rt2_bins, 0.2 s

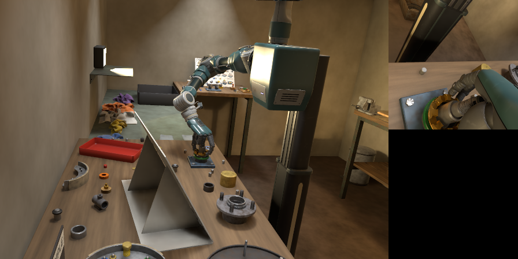R 252 -163 63, 1 3 -100, -68 73 2, 57, tips 15 10 124, 24 83 126, 6 82 125, -10 42 56, -22 42 51. Base. Camera 566 1112 555, -20 -93 -29, -98 18 8

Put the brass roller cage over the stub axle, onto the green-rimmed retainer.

0 127 128 124 125 130 127 141 128 128 128 128 128 128 128 128 128 128 128 128 128 128 128 128 128 128
